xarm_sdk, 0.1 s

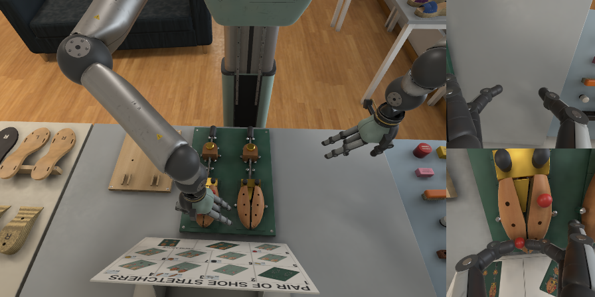R 541 -143 31, 0 -1 -100, 3 100 -1, 14, tips 0 -18 129, 23 85 143, 0 14 131, -23 90 139. L 373 325 137, 0 0 -100, -2 100 0, 62, tips 0 41 145, 23 -102 129, 0 -39 146, -23 -102 129. Base. Camera 814 -42 775, -57 -5 -82, -5 100 -2
right.set_servo_cartesian([541.4, -143.4, 30.8, -179.7, -0.2, 178.2])
right.set_gripper_position(95)
right.move_thumb(0.0, -18.0, 129.0)
right.move_index(23.0, 84.6, 142.8)
right.move_middle(0.0, 13.8, 130.6)
right.move_ring(-23.0, 90.3, 139.2)
left.set_servo_cartesian([373.3, 325.1, 137.3, -179.8, -0.1, -178.9])
left.set_gripper_position(417)
left.move_thumb(0.0, 40.6, 144.9)
left.move_index(23.0, -102.3, 129.5)
left.move_middle(0.0, -39.0, 146.5)
left.move_ring(-23.0, -102.2, 129.5)
base.move(0.0, 0.0, 0.0)

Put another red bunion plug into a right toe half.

right.set_servo_cartesian([541.5, -143.4, 35.0, -179.7, -0.2, 178.2])
right.set_gripper_position(128)
right.move_thumb(0.0, -22.0, 129.0)
right.move_index(23.0, 84.0, 142.4)
right.move_middle(0.0, 16.8, 130.6)
right.move_ring(-23.0, 90.1, 139.6)
left.set_servo_cartesian([373.4, 325.1, 137.3, -179.9, -0.1, -178.9])
left.set_gripper_position(422)
left.move_thumb(0.0, 41.0, 144.9)
left.move_index(23.0, -102.5, 129.4)
left.move_middle(0.0, -39.2, 146.5)
left.move_ring(-23.0, -101.8, 129.9)
